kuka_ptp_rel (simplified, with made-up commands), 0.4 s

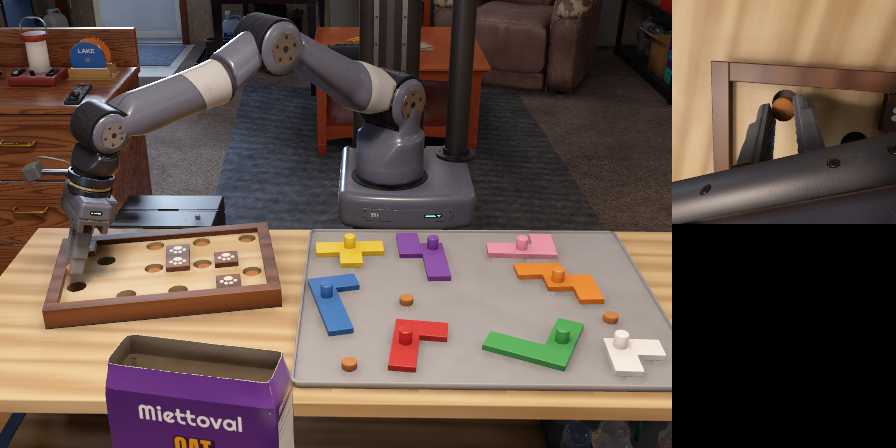R joints 43 67 29 -5 66 16, 574 -508 926, 17 -26 -95, -85 -53 -1, 20. Torso joints 479. Base. Camera 1685 -47 1548, -90 -4 -44, -4 100 -1

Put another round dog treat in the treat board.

PTP_REL {A1 -0.11, A2 0.05, A3 0.46, A4 -0.06, A5 -0.50, A6 0.17}
GRIP(18.4)
